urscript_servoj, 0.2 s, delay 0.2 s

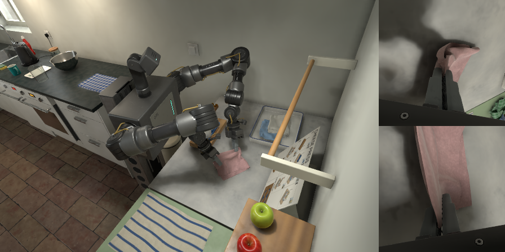R joints 109 -20 -120 126 -74 -25 -1, 402 4 50, 50 2 -86, 73 -54 41, 4. L joints 106 31 -122 126 -38 -13 48, 461 106 71, 19 -41 -89, 73 -54 41, 3. Torso joints 670. Base. Camera 710 -715 1026, -40 64 -66, 90 41 -14
servoj([1.8970, -0.3548, -2.0971, 2.2027, -1.2937, -0.4363, -0.0239]) # right
rq_move(246) # right
servoj([1.8529, 0.5331, -2.1311, 2.1967, -0.6661, -0.2311, 0.8459]) # left
rq_move(248) # left
set_torso([0.670])
set_base([0.000, 0.000, 0.0000])

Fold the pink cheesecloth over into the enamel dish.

servoj([1.9764, -0.1666, -2.0017, 2.2465, -1.2312, -0.3641, -0.1880]) # right
rq_move(248) # right
servoj([1.9787, 0.4570, -2.0924, 2.1000, -0.7405, -0.0150, 0.9431]) # left
rq_move(247) # left
set_base([0.000, 0.000, -0.0001])
